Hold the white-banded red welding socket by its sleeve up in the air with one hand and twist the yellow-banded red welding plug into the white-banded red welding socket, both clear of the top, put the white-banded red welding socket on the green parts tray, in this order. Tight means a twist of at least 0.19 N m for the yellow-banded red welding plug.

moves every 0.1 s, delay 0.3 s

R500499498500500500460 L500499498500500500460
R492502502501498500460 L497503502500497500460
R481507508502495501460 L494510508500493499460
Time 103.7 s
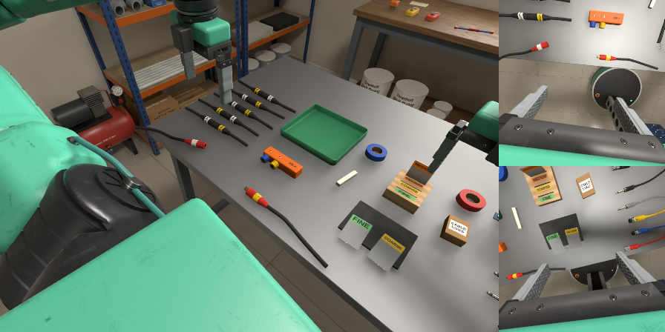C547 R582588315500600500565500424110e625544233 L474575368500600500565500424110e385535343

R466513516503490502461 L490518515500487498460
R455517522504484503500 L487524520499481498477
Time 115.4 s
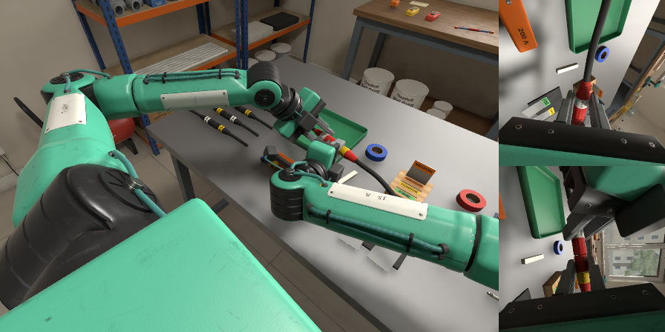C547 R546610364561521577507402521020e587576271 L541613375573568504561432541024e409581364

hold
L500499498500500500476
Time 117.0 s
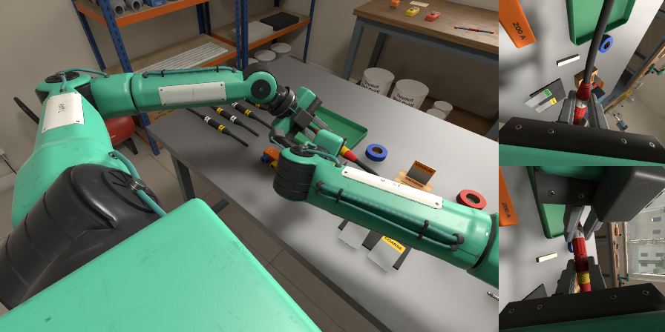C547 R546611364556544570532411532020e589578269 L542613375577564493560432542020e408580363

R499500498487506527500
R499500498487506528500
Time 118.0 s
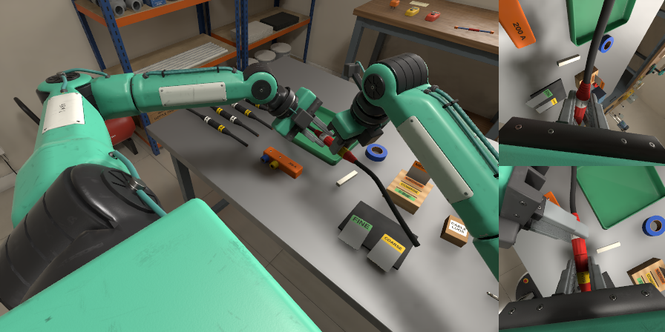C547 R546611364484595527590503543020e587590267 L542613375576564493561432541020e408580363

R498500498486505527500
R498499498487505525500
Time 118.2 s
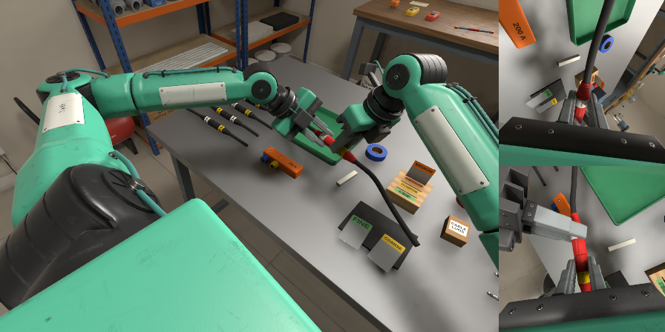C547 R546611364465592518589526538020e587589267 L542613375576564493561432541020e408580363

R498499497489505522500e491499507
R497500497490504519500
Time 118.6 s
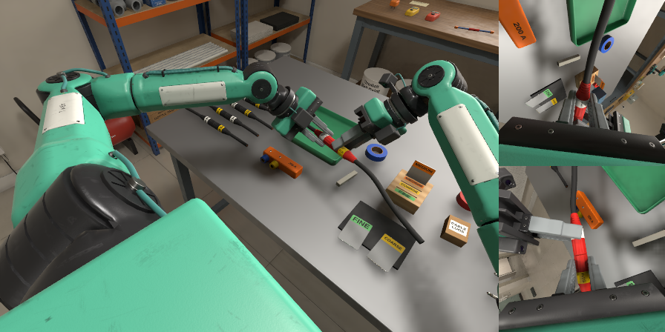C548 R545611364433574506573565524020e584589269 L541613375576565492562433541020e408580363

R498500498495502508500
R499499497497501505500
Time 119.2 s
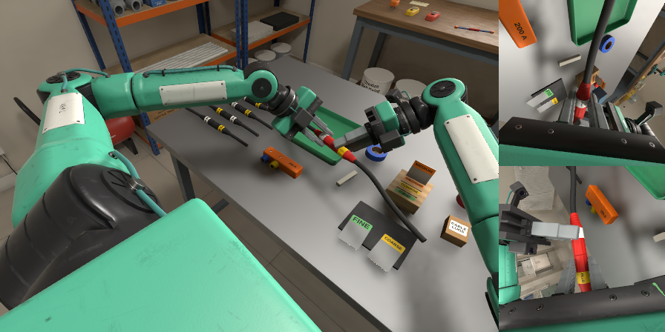C548 R545611363417556501556582512020e581589270 L541613374576565492562433541020e408580363

hold
hold
hold
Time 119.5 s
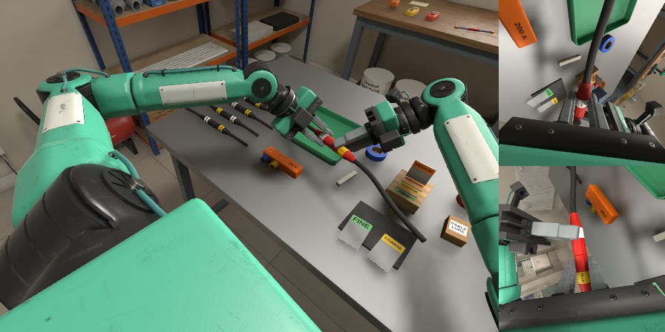C547 R545611363417556501556582512020e581589270 L541613375576565492562433541020e408580363

R505494497
R515485495
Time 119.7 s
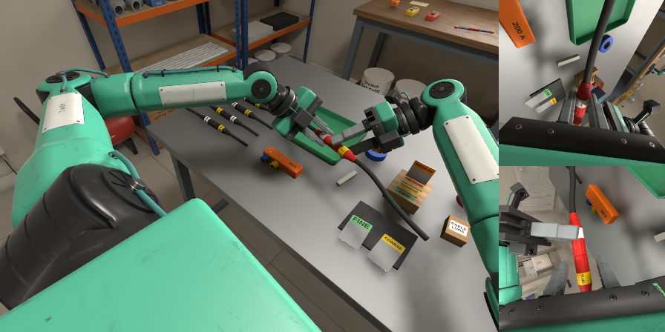C548 R545611363417556501555583511046e581589270 L542613375576564493561432541020e408580363

R519475491 L504497507499502503500
R516467485e522487492 L511496523497506507500
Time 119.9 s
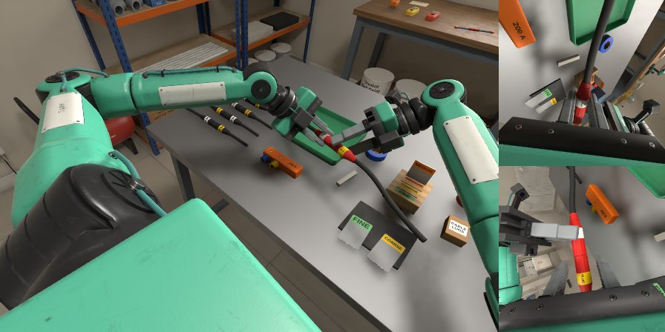C547 R545611363417555501555583511046e581589270 L541613375576564493561432541020e408580363

R510464481e526490488 L517497538495511513500
R504468480 L520499547494515520500
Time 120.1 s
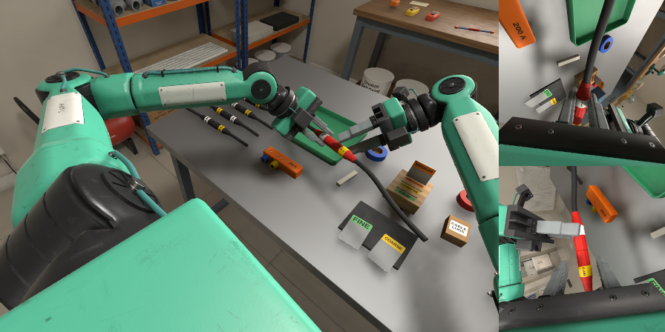C548 R549607363417556501555583511046e582588270 L542613375576565493561433541020e408580363

R498474482 L519501547494517523500
R495478484 L517504543494518524500
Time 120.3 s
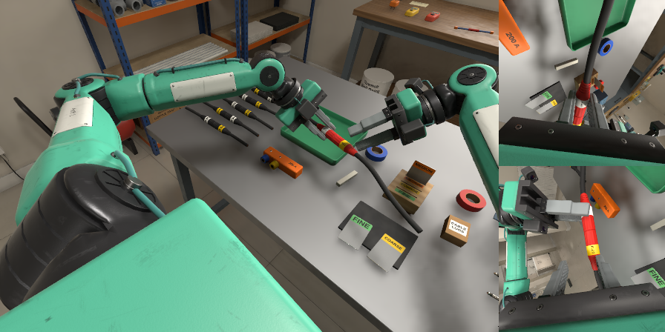C547 R552600360417556501556582511046e587586268 L544612382571569486568438539020e413584365

R494482486 L513509538496517524500
R496488490 L510515532498516522500
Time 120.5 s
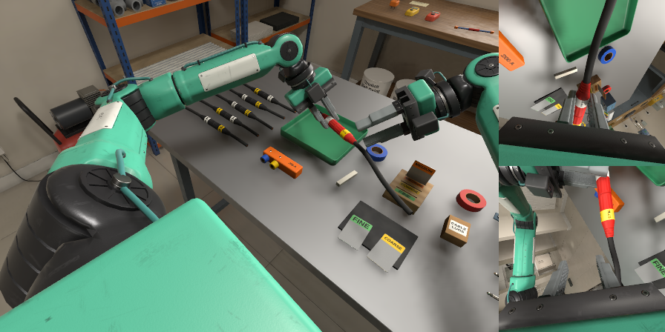C548 R552593356417556501556582511046e592586265 L548612392557578475581452533020e428590370

L508521527500514519500
L507525524501512517500
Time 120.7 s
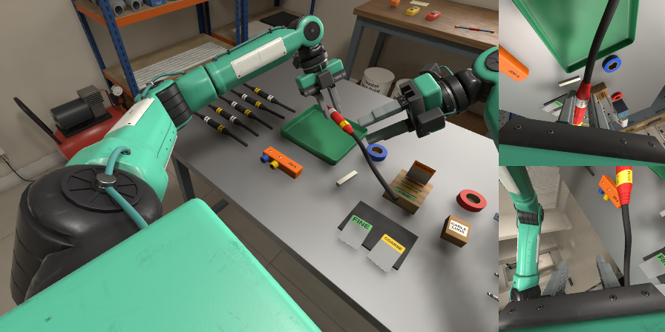C548 R551589353417556501556582511046e594586263 L552614401539585464592468523020e447590373

L504532519501508513500
L502538513501505508500
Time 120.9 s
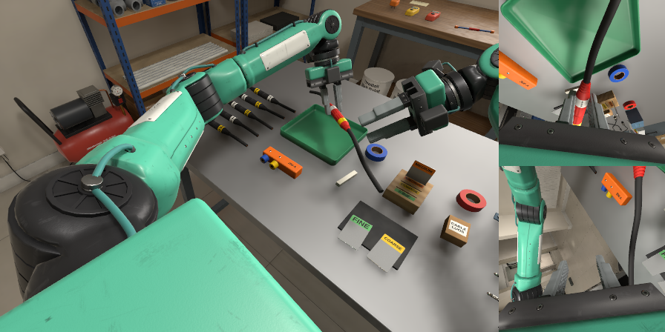C548 R550588351417556501555582511046e595587262 L554618408521589459598482512020e464587375

L500534506501503504500
L499523501
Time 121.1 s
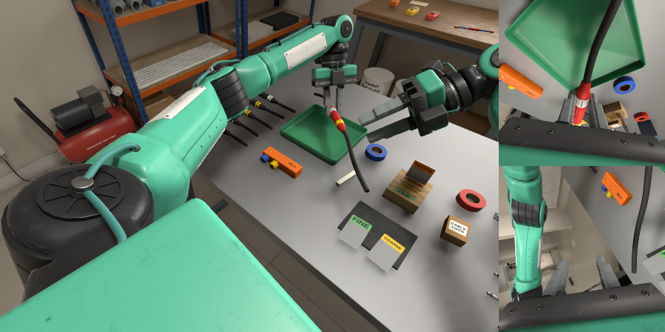C548 R550588351417556501555583511046e595587262 L555623414508590458600493504020e479583374

L498512499
hold
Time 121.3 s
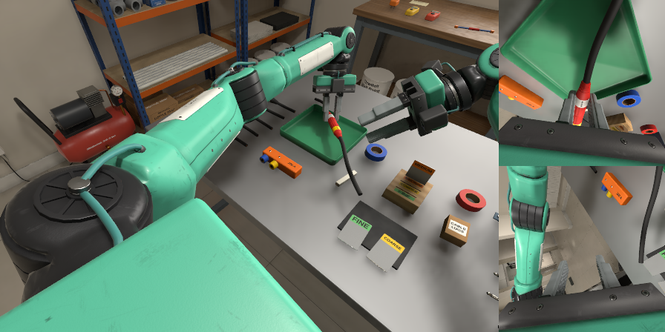C548 R550588351417555501555583511046e595587262 L556632416503591458600498502020e488582371

hold
hold
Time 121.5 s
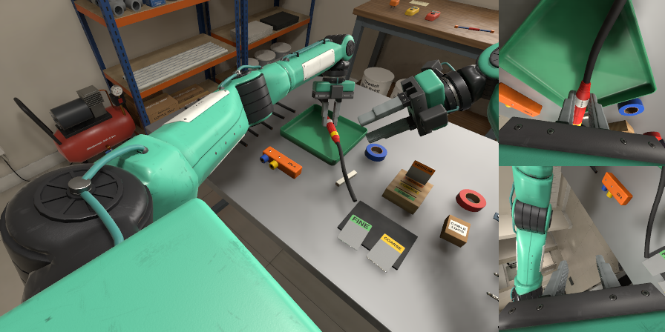C548 R550588351417555501555583511046e595587262 L556636417502591458600499501020e492583370

hold
L498498497
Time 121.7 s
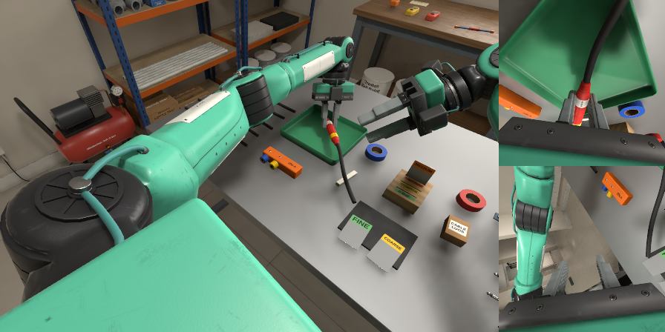C548 R550588352417556501555583511046e595587262 L556637417502591459600498501020e492583370

L498498496
hold
hold
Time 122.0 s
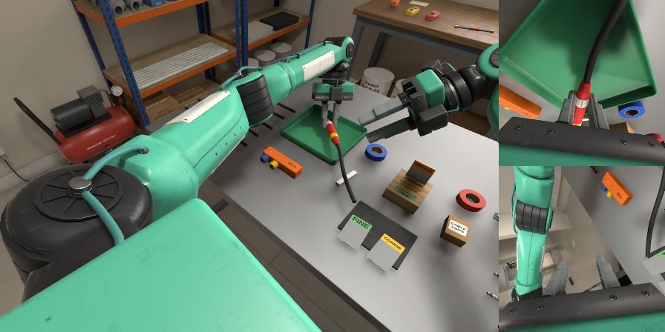C548 R550588352417555501555583511046e595587262 L556637417502591459600499501020e492583370

hold
L498507498499499500500
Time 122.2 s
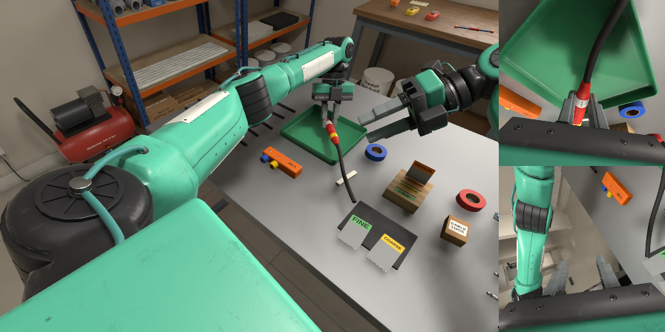C548 R550588352417555501555583511046e595587262 L556637417502591459600499501020e491583370

L497516499499498500500
R499499498 L497519499
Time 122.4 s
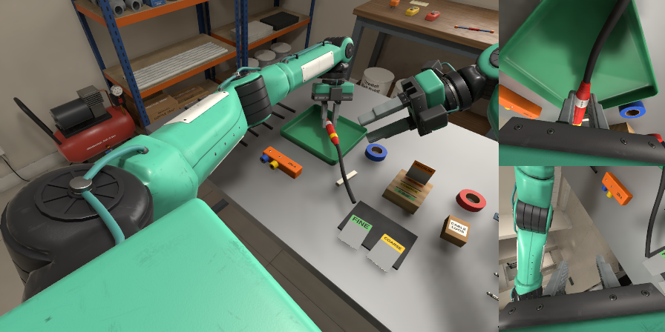C548 R550588352417555501555583511046e595587262 L556637417502591459600499501020e491584370

L498515499
L498511497
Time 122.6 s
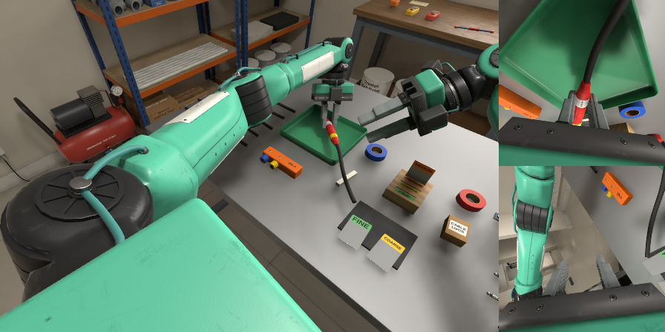C548 R550588352417555501555583511046e595587262 L556638417502591458600499501020e492584370

L499507496
L498503496
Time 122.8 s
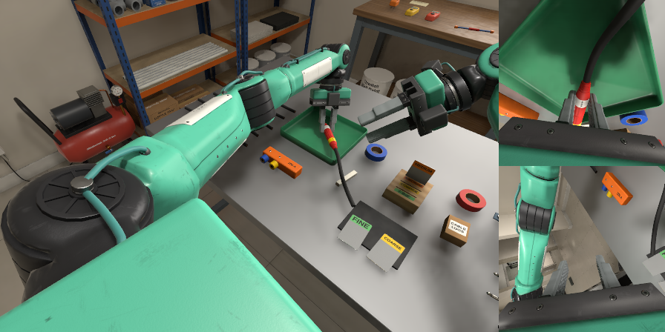C548 R550588352417555501555583511046e595587262 L555643417503591458600498503020e493585369

hold
hold
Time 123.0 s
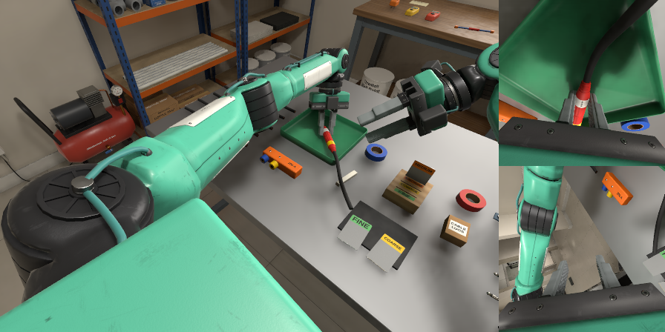C548 R550588352417556501555583511046e595587262 L555646418502591458600499503020e495586368

L499499497501500500523
hold
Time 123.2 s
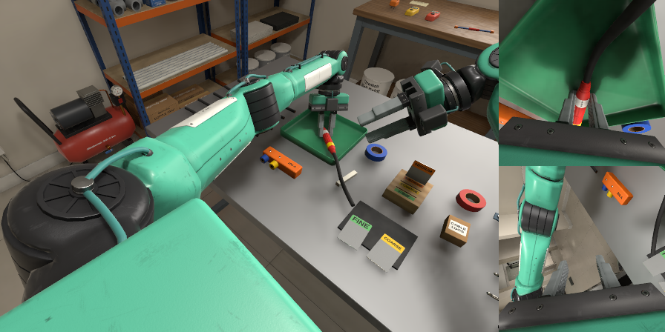C547 R550588352417556501555583511046e595587262 L555647418503591458600498503020e496586368

hold
hold
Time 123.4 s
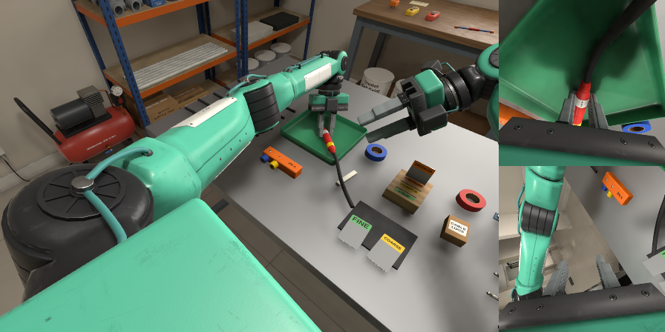C547 R550588352417556501555583511046e595587262 L555647418503591458600498503020e496586368

hold
L498488498
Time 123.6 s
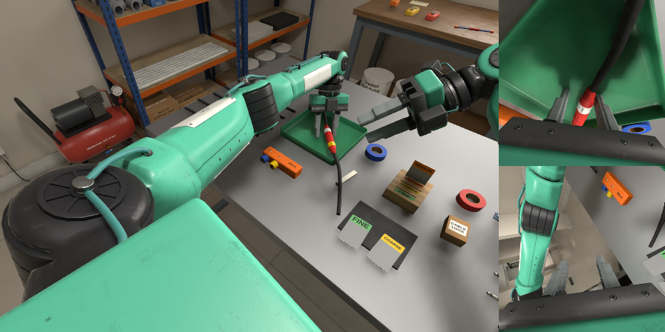C548 R550588352417555501555583511046e595587262 L555647418503591458600498503043e495586368

L497475499500500500503
L494459496e483487509
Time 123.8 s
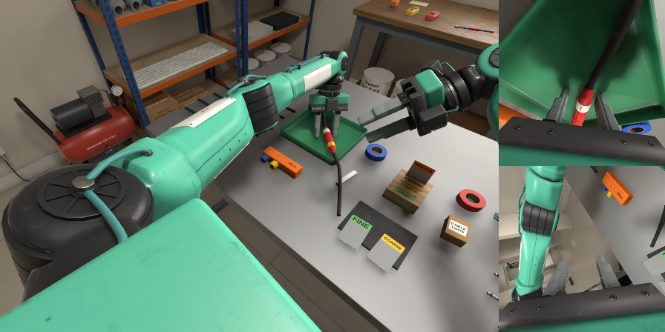C548 R550588351417555501555583511046e595587262 L555647418503591458600498503043e495586368

L489449488
L484449480
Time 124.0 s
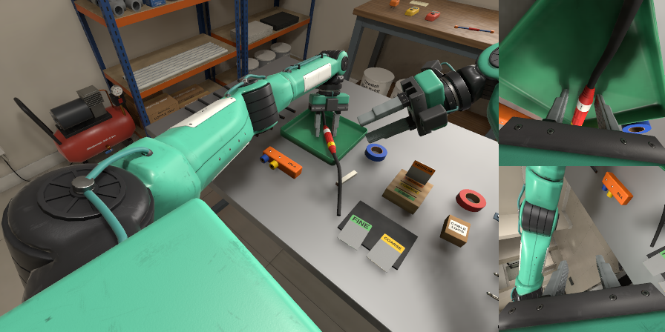C548 R550588351417555501555583511046e595587262 L555646418502591458600499503043e494586368

L482456473e461497510
L485467474e467493507
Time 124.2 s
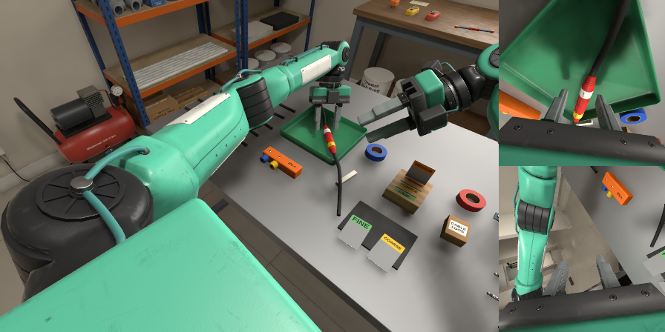C548 R550588351417555501555583511046e594587262 L554638417502591459600499503046e490584370

L488478479e475490505
L493488486e487492503
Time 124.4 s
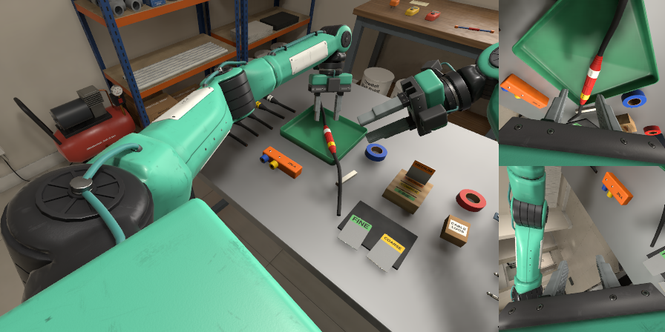C548 R550588351417555501555583511046e595587262 L551627414502591459600499503046e480583374

hold
hold
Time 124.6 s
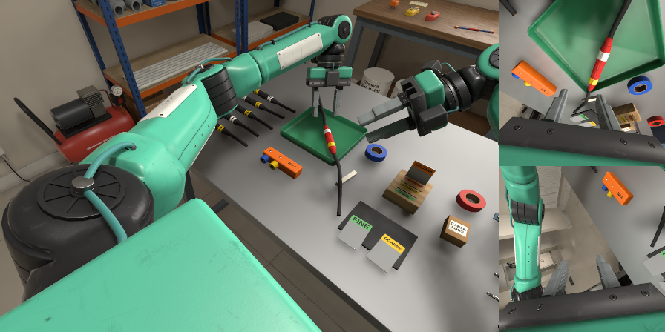C547 R550588351417556501555583511046e595587262 L548620409502591459600499503046e472582376

hold
hold
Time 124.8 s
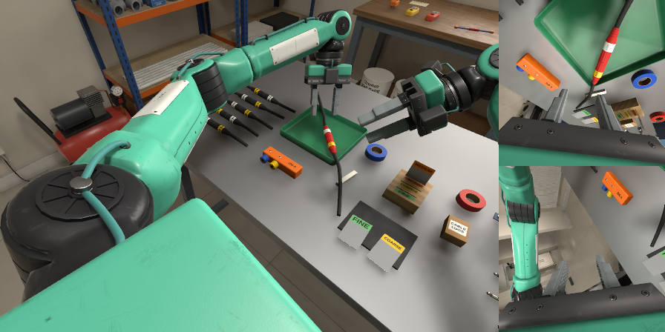C547 R550588352417555501555583511046e595587262 L546617406502591459600499503046e467580377

hold
hold
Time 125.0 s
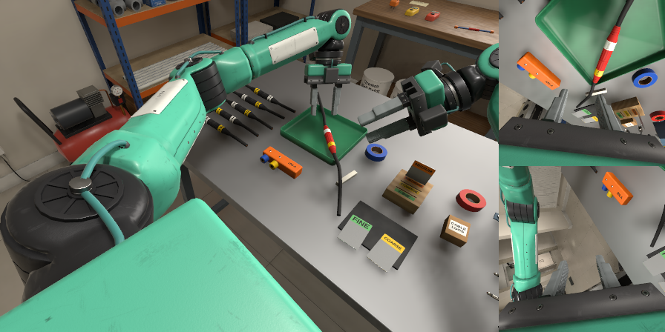C548 R550588352417555501555583511046e595587262 L546617405502591459600499503046e467579376

L501499499
hold
hold
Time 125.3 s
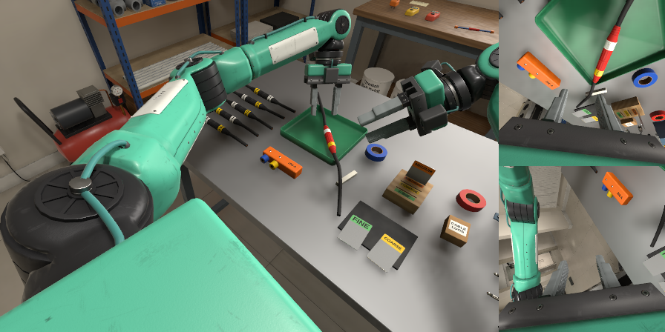C548 R550588352417556501555583511046e595587262 L546617405502591458600499503046e467579376

hold
hold
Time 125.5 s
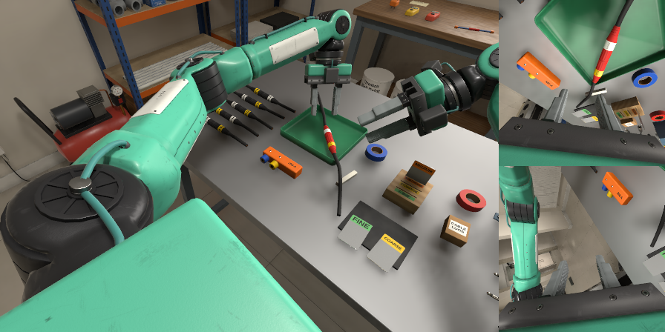C548 R550588352417556501555583511046e595587262 L546617406502591458600499503046e468579376

hold
hold
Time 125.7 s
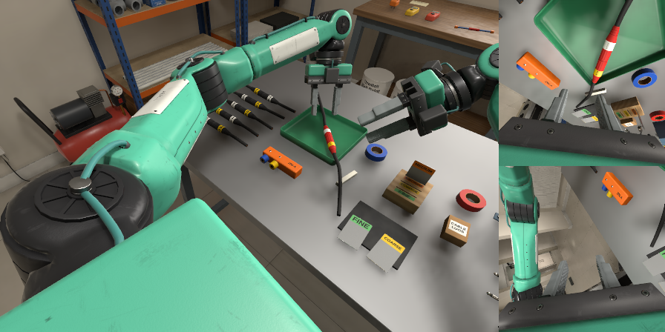C548 R550588352417555501555583511046e595587262 L546617406502591458600499503046e468579376

hold
hold
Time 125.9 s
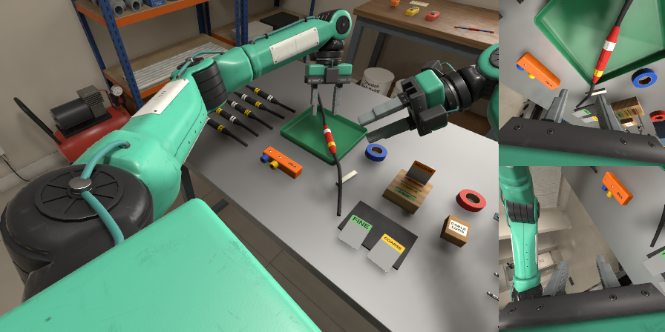C548 R550588352417555501555583511046e595587262 L546617406502591458600499503046e468579376

hold
hold
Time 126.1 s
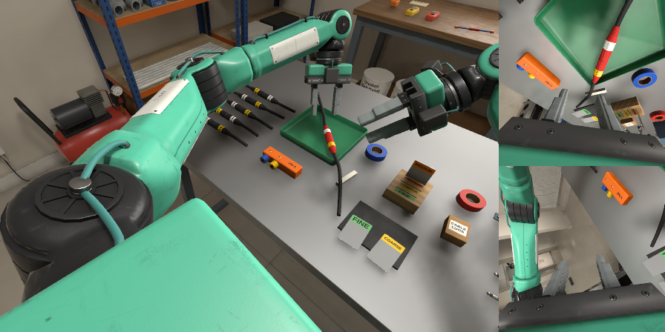C548 R550588351417555501555583511046e595587262 L546617406502591458600499503046e468579376

hold
hold
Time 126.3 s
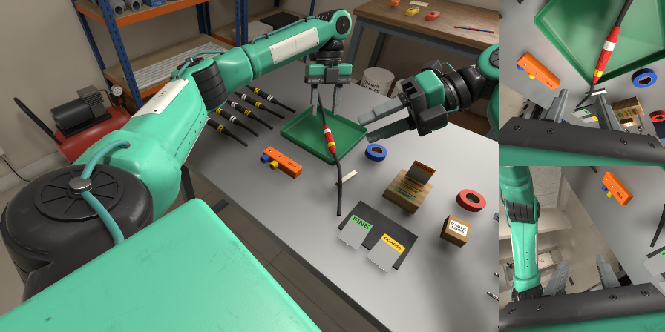C548 R550588351417555501555583511046e595587262 L546617406502591458600499503046e468579376

done
